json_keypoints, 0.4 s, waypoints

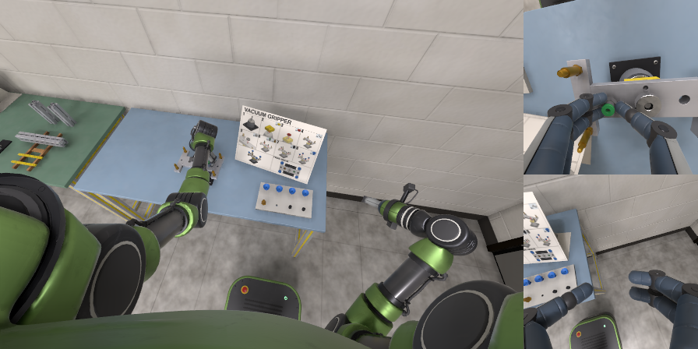R 443 -330 332, 59 -13 -80, -20 -98 1, 44, tips 0 -31 129, 12 30 131, -12 30 131. L 626 371 129, -3 -10 -99, 20 97 -11, 11, tips 0 14 145, 12 -13 146, -12 -14 147. Base. Camera 100 12 969, 51 9 -85, 18 -98 0
{"right": {"points": [371.7, -314.1, 427.2, 449.2, -298.3, 331.5, 436.2, -360.8, 331.9], "thumb": [0.0, -30.9, 129.3], "index": [11.5, 29.9, 130.8], "middle": [-11.5, 30.1, 131.0]}, "left": {"points": [630.2, 383.7, 247.9, 629.5, 386.2, 126.9, 623.2, 356.2, 130.3], "thumb": [0.0, 14.4, 145.3], "index": [11.5, -13.4, 146.4], "middle": [-11.5, -13.6, 146.6]}, "base": [0.0, 0.0, 0.000]}

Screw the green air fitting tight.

{"right": {"points": [371.8, -314.2, 427.0, 449.4, -298.5, 331.4, 436.4, -360.9, 331.8], "thumb": [0.0, -30.7, 129.2], "index": [11.5, 30.0, 130.8], "middle": [-11.5, 30.2, 131.0]}, "left": {"points": [638.6, 376.0, 248.1, 638.5, 375.2, 127.7, 620.9, 365.9, 129.5], "thumb": [0.0, 3.4, 141.2], "index": [11.5, -7.4, 144.4], "middle": [-11.5, -5.4, 143.7]}, "base": [-0.1, -0.1, 0.000]}
